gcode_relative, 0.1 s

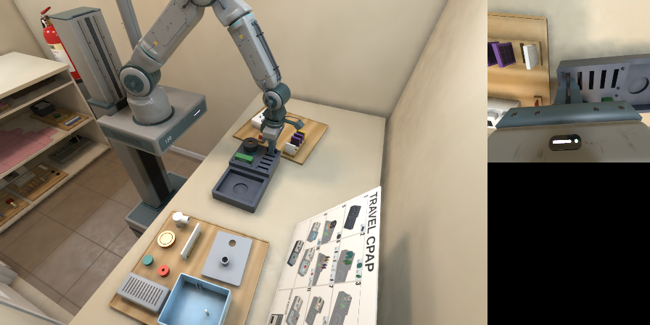R 545 72 73, -1 0 -100, 2 -100 0, 6. Base. Camera 749 -572 679, -32 63 -71, 90 43 -2

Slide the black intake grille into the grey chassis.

G91 G1 X0.0 Y0.0 Z0.0 A0.0 B0.0 C0.0 S3.3
